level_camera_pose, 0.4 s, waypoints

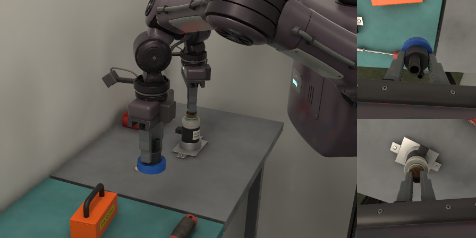R 51 543 1292, 1 100 -1, -12 1 99, 12. L -40 493 933, 0 100 0, 40 0 91, 38. Base. Camera 668, 1 41 91, 100 -3 0
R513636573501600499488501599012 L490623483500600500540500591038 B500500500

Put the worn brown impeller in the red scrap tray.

R510627576500600500488500599000 L490623483500600500540500591029
